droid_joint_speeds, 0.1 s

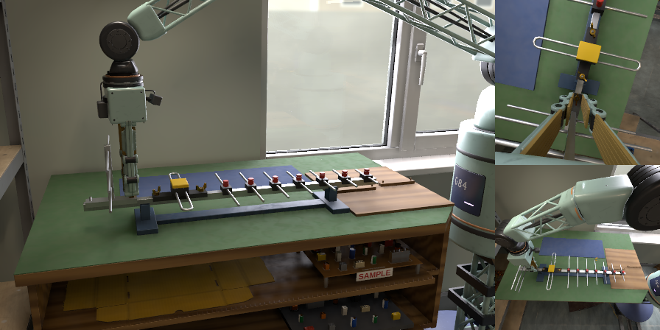R joints 3 62 59 0 59 170, 1049 -56 907, 0 0 -100, -11 99 0, 22. Torso joints 157. Base. Camera 1041 1077 1293, -23 -93 -29, -97 24 0

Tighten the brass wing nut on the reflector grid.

[0.00, 0.00, 0.00, 0.00, 0.00, 0.00, 0.88, 0.000, 0.000, 0.000, 0.00]
